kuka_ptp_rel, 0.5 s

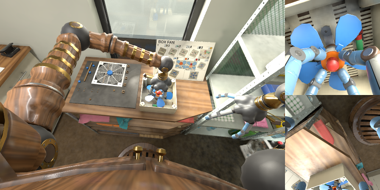R joints -69 -55 90 144 73 -109 -75, 366 -420 213, 9 15 -99, -25 96 12, 195, tips 0 -110 179, 109 0 179, 0 109 179, -109 0 179. L joints 15 85 -112 104 78 -70 -58, 553 -68 84, 1 0 -100, 87 50 1, 43, tips 0 31 179, 32 0 179, 0 -31 179, -29 0 178. Torso joints 414. Base. Head 6 60. Camera 101 4 821, 49 5 -87, 10 -100 0

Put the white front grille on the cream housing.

R: PTP_REL {A1 0.19, A2 0.08, A3 -0.25, A4 0.03, A5 -0.22, A6 0.07, A7 -0.14}
L: PTP_REL {A1 0.67, A2 2.42, A3 2.40, A4 2.19, A5 2.44, A6 -1.94, A7 0.40}
L: GRIP(42.4)
L: SET_ring({ring_x 2.5, ring_y 0.7, ring_z -1.4})
SET_torso({t1 1.4})
